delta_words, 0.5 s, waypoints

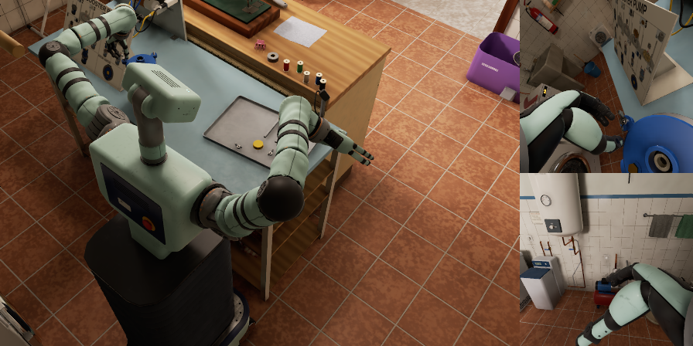R 258 959 839, 58 71 40, 59 -2 -81, 81, tips 13 -10 103, 18 89 104, 3 90 105. L -502 1181 1480, 17 98 -6, 92 -18 -34, 25, tips 12 -20 105, 20 -58 105, 6 -58 105. Base. Camera 1438, 1 79 62, 100 -1 0

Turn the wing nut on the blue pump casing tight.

R left 1 near 1 tipaway 0i500500500 L left 6 down 10 away 8 cw 42 tipleft 1t500500500i500500500m499500500 B500500500
